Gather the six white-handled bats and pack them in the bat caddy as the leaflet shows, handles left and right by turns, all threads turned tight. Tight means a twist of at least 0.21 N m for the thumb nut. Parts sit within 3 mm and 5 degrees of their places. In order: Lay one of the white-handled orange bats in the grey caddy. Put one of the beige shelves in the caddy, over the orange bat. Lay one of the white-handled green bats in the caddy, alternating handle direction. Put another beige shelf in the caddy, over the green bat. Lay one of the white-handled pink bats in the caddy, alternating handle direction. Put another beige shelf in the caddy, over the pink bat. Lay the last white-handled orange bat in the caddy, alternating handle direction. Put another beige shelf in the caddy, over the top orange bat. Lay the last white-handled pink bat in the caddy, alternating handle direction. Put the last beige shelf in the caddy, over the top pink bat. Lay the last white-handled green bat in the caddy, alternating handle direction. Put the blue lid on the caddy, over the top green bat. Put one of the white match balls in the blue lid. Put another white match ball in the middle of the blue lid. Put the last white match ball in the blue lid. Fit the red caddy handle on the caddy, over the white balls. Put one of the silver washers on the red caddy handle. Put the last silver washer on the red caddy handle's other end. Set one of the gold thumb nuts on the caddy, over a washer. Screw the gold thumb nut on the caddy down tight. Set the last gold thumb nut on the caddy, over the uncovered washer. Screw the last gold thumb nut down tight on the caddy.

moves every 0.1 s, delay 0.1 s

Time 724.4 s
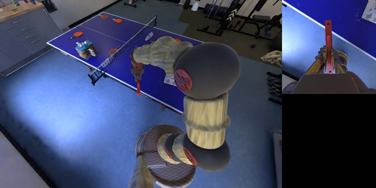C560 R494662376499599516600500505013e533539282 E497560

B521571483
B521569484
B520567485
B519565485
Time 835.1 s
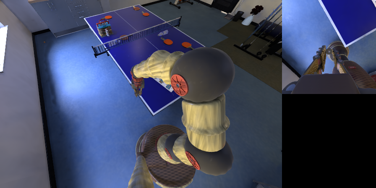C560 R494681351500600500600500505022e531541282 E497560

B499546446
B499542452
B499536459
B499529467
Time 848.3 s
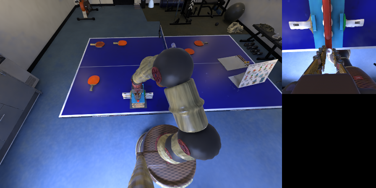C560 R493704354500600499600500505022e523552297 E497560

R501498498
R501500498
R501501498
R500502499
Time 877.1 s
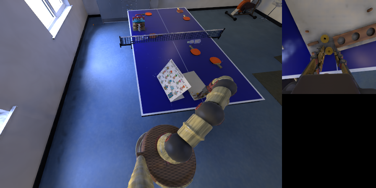C561 R678754383500600500600500505031e620619323 E497560

hold
hold
hold
hold
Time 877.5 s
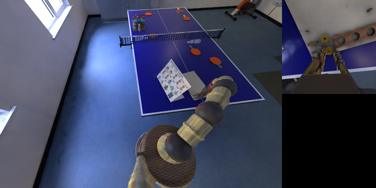C561 R678754383500600500600500505026e620619323 E497560

hold
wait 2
R499491499
R499482499
R499468499
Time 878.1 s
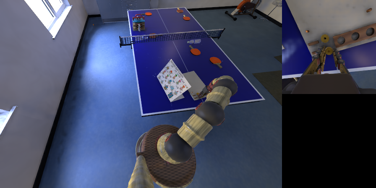C561 R678752383500600500600500505025e619618323 E497560

R499458498
R499449498
R499445499
R499442500
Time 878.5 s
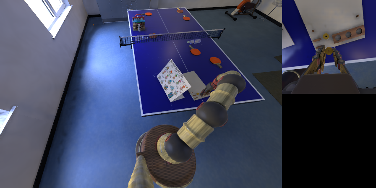C561 R678734383500600501600499505025e617605321 E497560

R499442499
R499442499
R499443499
R497443499
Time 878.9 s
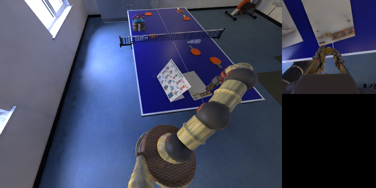C561 R678710383500600501600500505025e613590317 E497560

R493443499
R482449501
R470458502
R457472503
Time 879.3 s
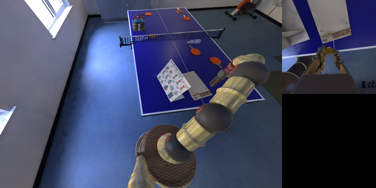C560 R673688384500600501600500505025e607577313 E497560

R449483504
R445492505
R445495505
R444497504
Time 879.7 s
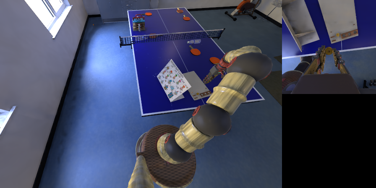C560 R652682386501600500600499505025e595566311 E497560

R445496504
R444496504
R444497504
R444497504
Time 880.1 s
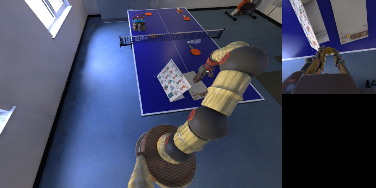C560 R628682388501600500600499505025e583559309 E497560

R445496505
R445496505
R444497504
R444497504
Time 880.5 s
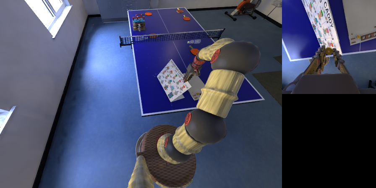C560 R605681390501600500600499505025e572554308 E497560

R445496505
R445496505
R444497504
R444497504
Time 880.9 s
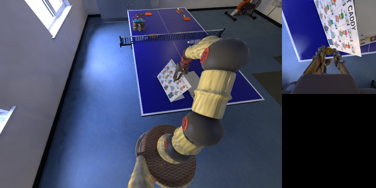C560 R581680393501600500600499505025e562552307 E497560

R445496505
R446496505
R446497504
R445497504
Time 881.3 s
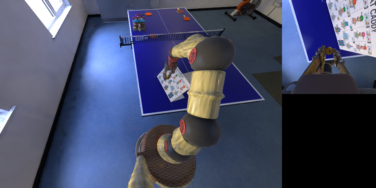C561 R558680395501600500600499505025e552551307 E497560

R445497504
R446497505
R446497505
R446496505
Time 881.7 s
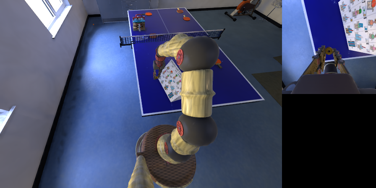C561 R534679397501600500600499505025e543551309 E497560

R447497505
R447496505
R448497504
R452497504
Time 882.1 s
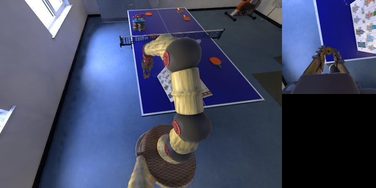C561 R510678400501600500600499505025e533554311 E497560

R458497504
R470496503
R482497501
R493498499
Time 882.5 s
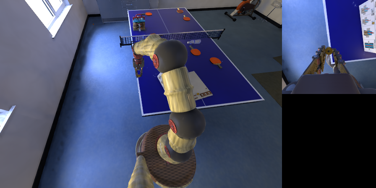C561 R494678401501600500600499505025e526557314 E497560

R499498499
hold
hold
hold
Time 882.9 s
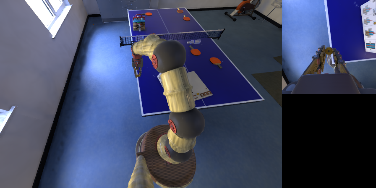C561 R493678401500600500600500505025e524557314 E497560

hold
R503498499
hold
hold
hold
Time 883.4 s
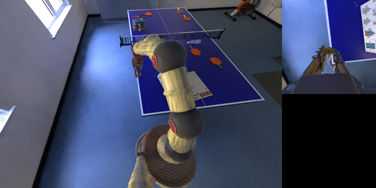C561 R493678402500600500600500505025e524557314 E497560

hold
B500501499
B499506494
B498513487
B497521480
